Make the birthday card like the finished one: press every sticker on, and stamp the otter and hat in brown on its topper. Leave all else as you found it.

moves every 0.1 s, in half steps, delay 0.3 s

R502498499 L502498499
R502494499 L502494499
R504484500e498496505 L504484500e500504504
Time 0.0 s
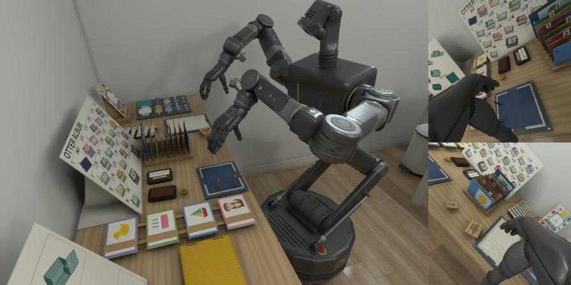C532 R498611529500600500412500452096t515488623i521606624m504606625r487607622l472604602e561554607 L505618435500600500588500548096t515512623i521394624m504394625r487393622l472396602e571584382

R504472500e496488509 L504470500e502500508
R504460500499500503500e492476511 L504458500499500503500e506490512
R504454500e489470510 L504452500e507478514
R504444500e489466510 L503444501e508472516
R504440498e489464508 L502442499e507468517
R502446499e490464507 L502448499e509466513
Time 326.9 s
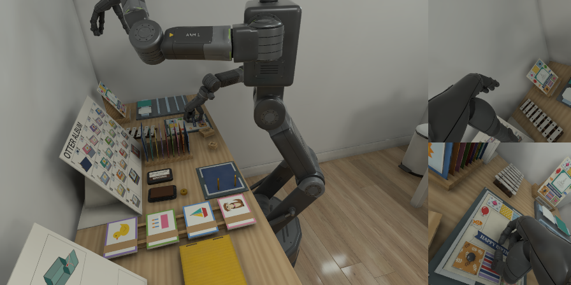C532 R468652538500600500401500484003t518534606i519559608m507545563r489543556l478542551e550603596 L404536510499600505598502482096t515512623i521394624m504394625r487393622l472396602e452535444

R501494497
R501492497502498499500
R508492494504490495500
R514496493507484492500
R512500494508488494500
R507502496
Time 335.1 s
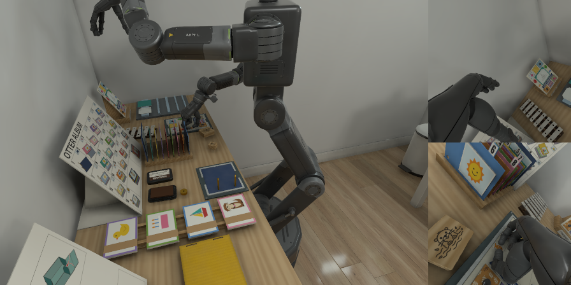C532 R466652522498600503410500456002t518534606i519558607m507544564r490542557l478541552e542608588 L404536510499600505598502483096t515512623i521394624m504394625r487393622l472396602e452535444

R502496499507514501500
hold
R502498499
R502498499500500500500
hold
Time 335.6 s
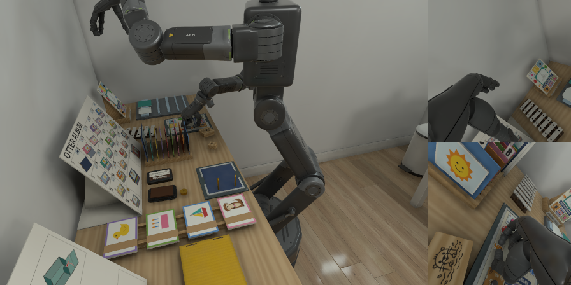C532 R466652523501599512403504477002t518534606i519558607m507545563r490542557l478541552e543612580 L404536510499600506598502483096t515512623i521394624m504394625r487393622l472396602e452535444

R503498496
hold
hold
hold
Rt500503499i500497499r500501500
Rt500501500i500499500
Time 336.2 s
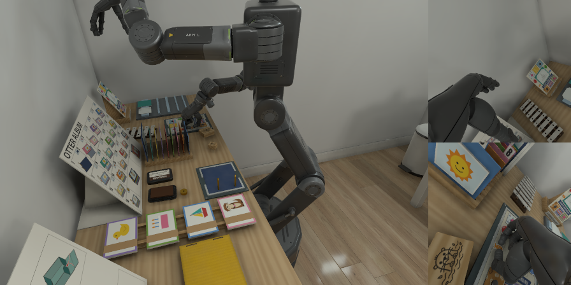C532 R466652522501599512403504477002t518534606i519558607m507545563r490542557l478541552e543612579 L404536510499600506598502483096t515512623i521394624m504394625r487393622l472396602e452535444

Rt500499500i500501500r500499500
Rt500498500i500502500r500499500
Rt500497500i500503500
Rt500498500i499503500m500499504r500500503l500500502
Rm500500506r500499504l500499503
Rm500500506
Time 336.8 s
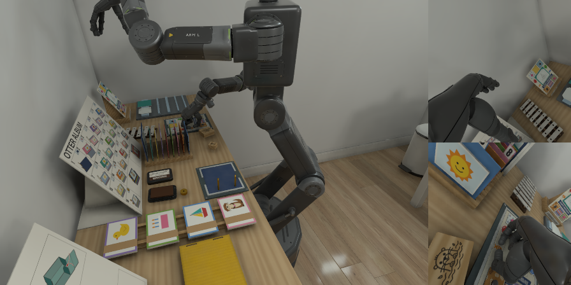C532 R466652522501599512403504477004t517533606i518559608m507545563r490541557l478541552e543612579 L404536510499600506598502483096t515512623i521394624m504394625r487393622l472396602e452535444

Ri500501500m500500506r500499505l501498503
R502490499m500499504l501498503
R504482500499500498500m500499504r500500504l501499503
R517484502490500489500
R530494505481500481500r500500502l500500501
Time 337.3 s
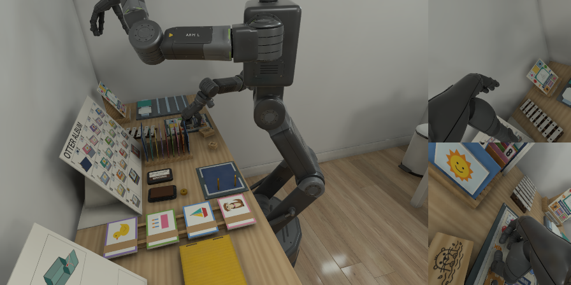C532 R466652522501599512403504477006t517532606i518562608m507544571r490540563l478539556e543612579 L404536510499600506598502483096t515512623i521394624m504394625r487393622l472396602e452535444

R525504505485500483500l500500501
R512512501
R504514498l500501501
R501512497
R502508499
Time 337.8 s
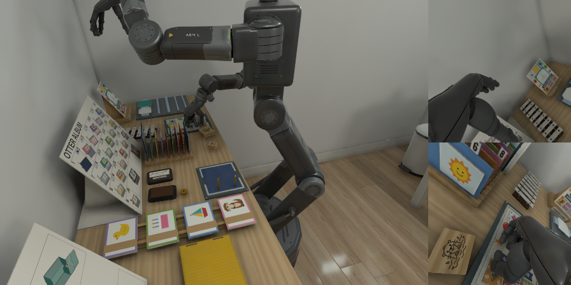C532 R471650523511599502403511476006t517532606i518562608m507543574r490540566l479538559e545611582 L404536510499600505598502483096t515512623i521394624m504394625r487393622l472396602e452535444

R504508498
Ri499502502
Ri499503503
hold
R504498500
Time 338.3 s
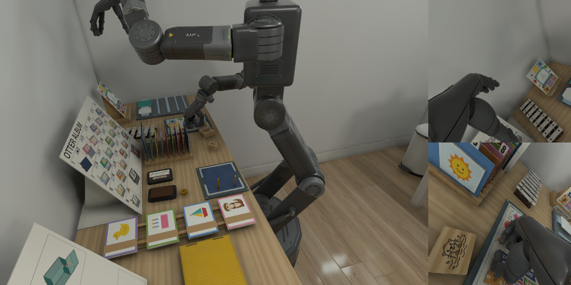C532 R470652523510599502403510476005t517532606i518561606m507543574r490540566l478539559e545611582 L404536510499600506598502483096t515512623i521394624m504394625r487393622l472396602e452535444

R504484500i499504504
R499474516
R490468541i500501500e487480536
R481476568501500497500i500498498
R476486589
R476496596501500497500
R478500593
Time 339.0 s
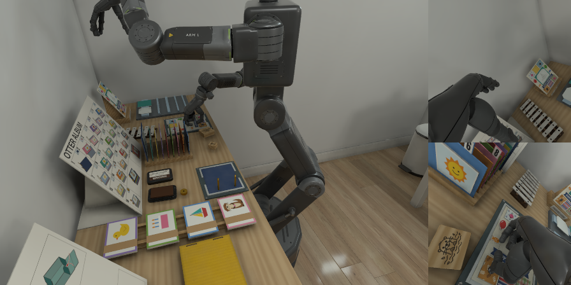C532 R470647528511599503404511476007t517532606i517564609m507543574r490540566l478539559e543607589 L404536510499600506598502483096t515512623i521394624m504394625r487393622l472396602e452535444

R482500575
R487500554502500499500
R493498533
R497498515
hold
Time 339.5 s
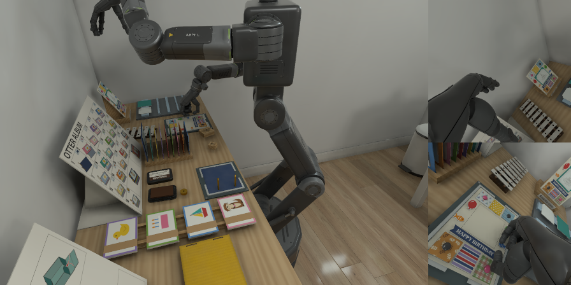C532 R464647550513599503404513476006t517532606i518563608m507543574r490540566l478539559e545598601 L404536510499600505598502483096t515512623i521394624m504394625r487393622l472396602e452535444

hold
hold
R503510489
R506520481
R505522484
R503518494500498500500
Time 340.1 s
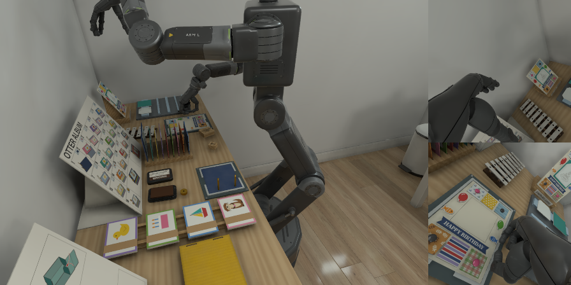C532 R463647553513599504404514476006t517532606i518563608m507543574r490540566l478539559e545598602 L404536510499600505598502483096t515512623i521394624m504394625r487393622l472396602e452535444

R502512499
R502510499
hold
hold
R506506499i499502502
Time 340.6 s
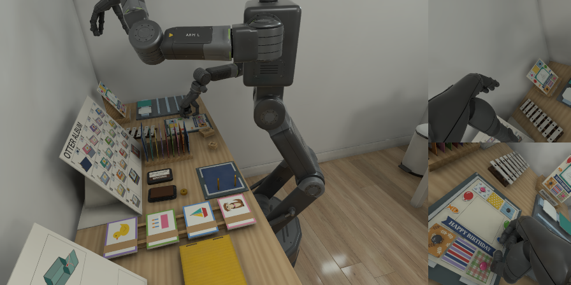C532 R463651551513599503404513475006t517532606i518562607m507543574r490540566l478539559e545599600 L404536510499600505598502483096t515512623i521394624m504394625r487393622l472396602e452535444

hold
Ri499502503
R505498497i499502503
R504484495
R501474477i499502503
R496470448i500501500
R491478419i500499499
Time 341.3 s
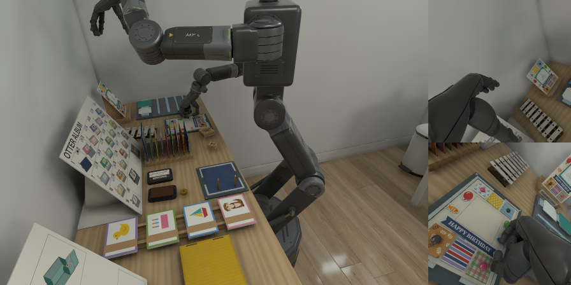C532 R464651551513599503404513475006t517532606i518562608m507543574r490540566l478539559e545599600 L404536510499600505598502483096t515512623i521394624m504394625r487393622l472396602e452535444

R488486400
R488494396i500499499
R490500404
R494508424
R498516454
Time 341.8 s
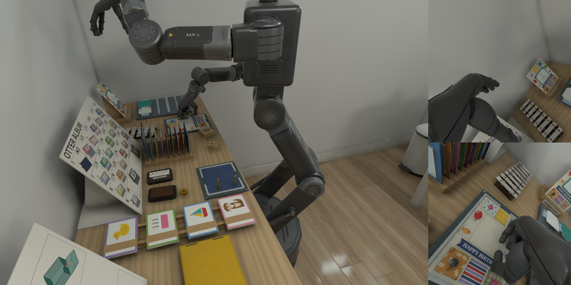C532 R462646534513599503404514475006t517532606i518563609m507543574r490540566l478539559e537607588 L404536510499600505598502483096t515512623i521394624m504394625r487393622l472396602e452535444

R500520478
R500518491
R501516497
R502512499
R503510501
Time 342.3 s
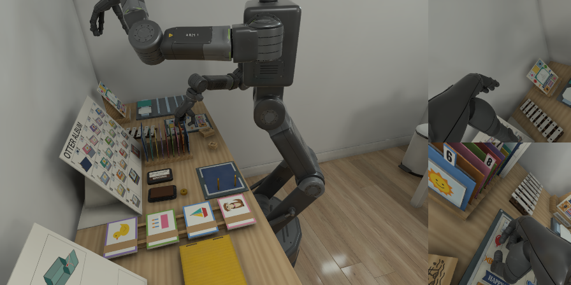C532 R460650521513599504404514475006t517532606i518562608m507543574r490540566l478539559e534611578 L404536510499600506598502483096t515512623i521394624m504394625r487393622l472396602e452535444

hold
hold
R504506500i499502502
Ri499503503
R503504501
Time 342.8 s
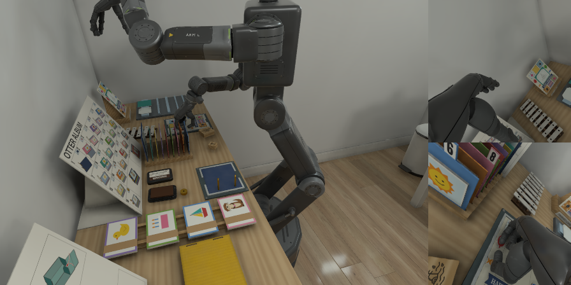C532 R460652520512599503404513475005t517532606i518561606m507543574r490540566l478539559e534611578 L404536510499600506598502483096t515512623i521394624m504394625r487393622l472396602e452535444

R499490507
R490472516i499504503
R469454536
R451444553499500503500i500499499
R436450572
R427462581499502503500
R422476588498502505500
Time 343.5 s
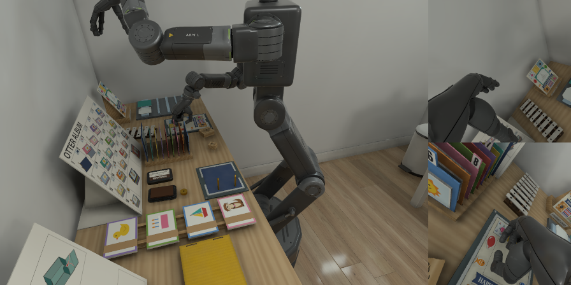C532 R454644527513599503404513475007t517532606i517564609m507543574r490540566l478539559e530609582 L404536510499600506598502483096t515512623i521394624m504394625r487393622l472396602e452535444

R420488589498500505500
R422494588498500505500
R418496590499500507500
R420498589499500507500
R420498589499500507500
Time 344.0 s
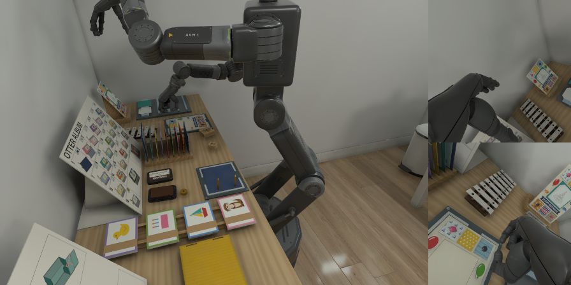C532 R434639549509600502403510476006t517532606i518563608m507543574r490540566l478539559e521601591 L404536510499600505598502483096t515512623i521394624m504394625r487393622l472396602e452535444

R421496586499502507500
R419496587499502507500
R421496586499500507500
R423498585
R425498584500500504500
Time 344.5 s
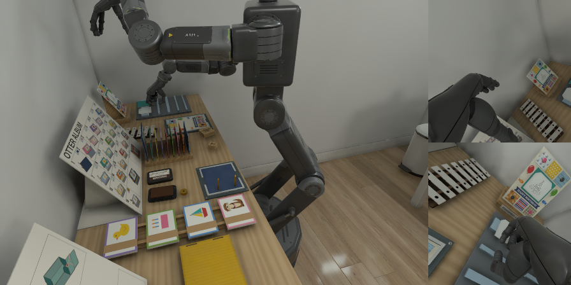C532 R413639572504600500403504476006t517532606i518563608m507543574r490540566l478539559e511594593 L404536510499600505598502483096t515512623i521394624m504394625r487393622l472396602e452535444

R428496578500502504500
R443496564
R458496545502500504500
R478498523
hold
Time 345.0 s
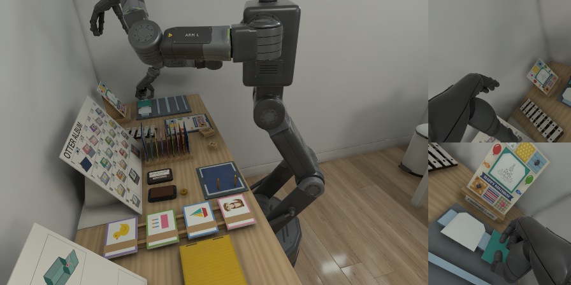C532 R395639592501600499403501476006t517532606i518563608m507543574r490540566l478539559e494583589 L404536510499600505598502483096t515512623i521394624m504394625r487393622l472396602e452535444

hold
hold
hold
Rt500499502i500501502
Rt501493509i498509511
